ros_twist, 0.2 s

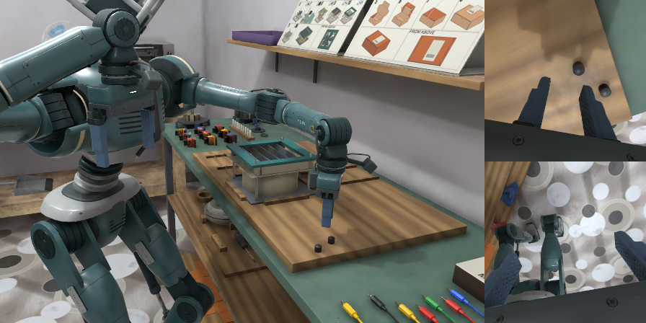R 300 -268 1099, 0 0 -100, 0 -100 0, 110. L 584 70 881, 0 1 -100, 17 -99 -1, 35. Base. Camera 814 -831 1333, -43 84 -33, 89 45 1

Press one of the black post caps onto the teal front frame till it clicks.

right_twist: {linear: {x: 0.000, y: 0.000, z: 0.000}, angular: {x: 0.00, y: 0.00, z: 0.00}}
right_gripper: {position: 0.110}
left_twist: {linear: {x: 0.036, y: -0.046, z: -0.045}, angular: {x: 0.00, y: 0.00, z: -0.09}}
left_gripper: {position: 0.035}
cmd_vel: {linear: {x: 0.000, y: 0.000}, angular: {z: 0.00}}
